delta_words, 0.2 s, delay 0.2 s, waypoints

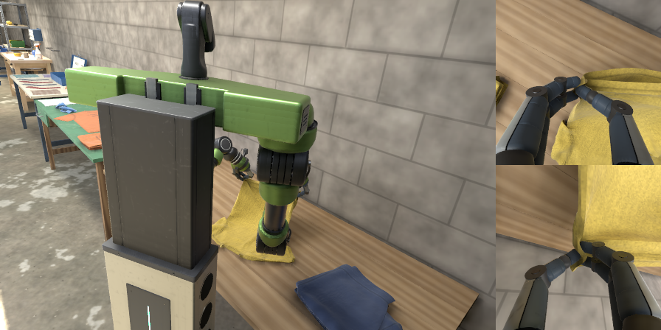R 269 665 1251, 18 89 43, -95 4 30, 0, tips 0 -4 142, 12 8 144, -12 6 144. L 29 650 1367, 20 82 54, 91 5 -41, 0, tips 0 5 141, 12 -6 144, -12 -5 144. Base. Camera 850, 3 39 92, 100 -7 0

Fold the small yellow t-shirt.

R right 26 down 48 away 3 tipnear 3 cw 3 tipleft 1t500519488i500483492m500485492 L right 31 down 13 tipnear 1t500482490i500516492m500517491 B500500500
